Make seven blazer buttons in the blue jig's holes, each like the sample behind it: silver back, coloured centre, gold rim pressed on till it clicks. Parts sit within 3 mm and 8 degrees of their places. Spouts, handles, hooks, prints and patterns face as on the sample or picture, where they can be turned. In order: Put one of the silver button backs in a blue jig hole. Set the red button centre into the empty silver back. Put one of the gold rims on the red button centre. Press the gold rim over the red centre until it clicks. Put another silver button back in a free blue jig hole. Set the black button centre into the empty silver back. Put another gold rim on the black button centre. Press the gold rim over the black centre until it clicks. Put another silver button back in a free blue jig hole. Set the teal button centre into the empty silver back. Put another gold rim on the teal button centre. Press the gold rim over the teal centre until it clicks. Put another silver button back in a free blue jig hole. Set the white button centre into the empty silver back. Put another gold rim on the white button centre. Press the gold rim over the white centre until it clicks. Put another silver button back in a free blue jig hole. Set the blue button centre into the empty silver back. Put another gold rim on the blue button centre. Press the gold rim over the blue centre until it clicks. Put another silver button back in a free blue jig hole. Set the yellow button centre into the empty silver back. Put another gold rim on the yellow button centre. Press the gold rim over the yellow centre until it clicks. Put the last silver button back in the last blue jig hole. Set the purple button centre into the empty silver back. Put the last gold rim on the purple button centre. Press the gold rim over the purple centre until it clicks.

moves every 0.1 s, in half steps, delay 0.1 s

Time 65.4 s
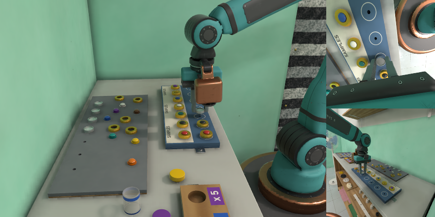C524 R527593453500600500600500503026

R502518500
hold
R502504500
hold
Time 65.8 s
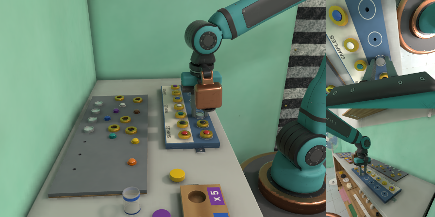C524 R527596453500600500600500503026

hold
R502500500500500500511
hold
hold
hold
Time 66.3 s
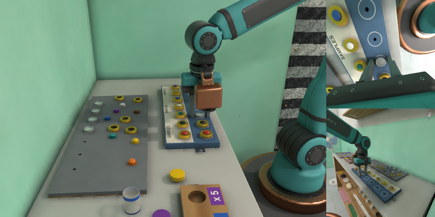C524 R527597453500600500600500503037

R502488500
R500470500
R490454496
R469444485
R437448472
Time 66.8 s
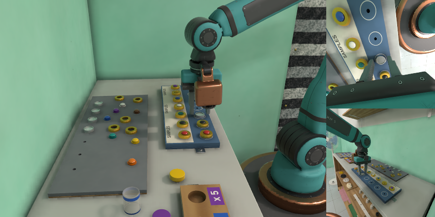C524 R527593453500600500600500503037

R405462455
R382476444500500500489
R370488440
R364494437
